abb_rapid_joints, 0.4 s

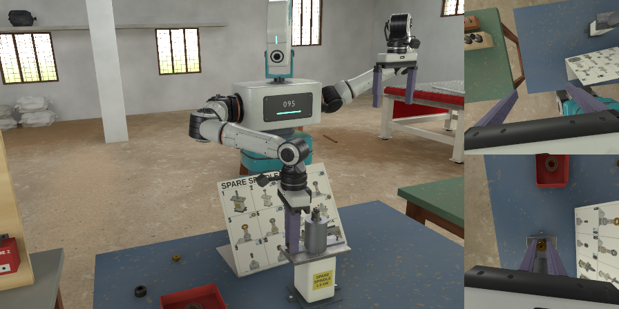R joints 92 29 -99 65 -85 84 136, 586 -222 174, 0 -1 -100, -98 20 0, 24. L joints 144 59 -102 104 -54 115 -130, 342 300 478, 0 0 -100, 0 -100 0, 128. Torso joints 393. Base. Camera 1348 -641 689, -91 31 -29, 33 94 -4
T_ROB_R: MoveAbsJ [92.3,29.2,-99.3,64.9,-85.0,83.6,136.4], vmax, fine, tool0;
T_ROB_R: g_MoveTo 24.4;
T_ROB_L: MoveAbsJ [143.5,58.6,-102.5,103.8,-53.7,115.1,-129.6], vmax, fine, tool0;
T_ROB_L: g_MoveTo 128.0;
Set_torso [393.0];
Set_base [0.0,0.0,0.0];

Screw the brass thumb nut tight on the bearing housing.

T_ROB_R: MoveAbsJ [92.0,29.7,-99.1,65.4,-85.2,83.2,132.2], vmax, fine, tool0;
T_ROB_R: g_MoveTo 39.4;
T_ROB_L: MoveAbsJ [143.5,58.6,-102.5,103.9,-53.7,115.1,-129.5], vmax, fine, tool0;
Set_base [-0.2,0.0,0.0];
